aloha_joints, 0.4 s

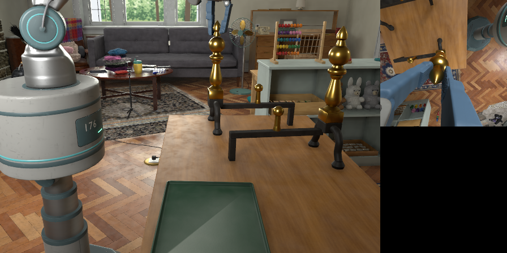R joints -34 22 94 -1 63 -50, 483 305 349, 0 -1 -100, -100 9 0, 25. Torso joints 247. Base. Camera 765 -894 439, -28 90 -34, 96 29 0
[-0.598, 0.392, 1.647, -0.013, 1.107, -0.880, 0.27, 0.247, 0.000, 0.000, 0.000]

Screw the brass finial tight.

[-0.606, 0.413, 1.613, -0.008, 1.116, -0.032, 0.00, 0.247, 0.000, 0.000, 0.000]
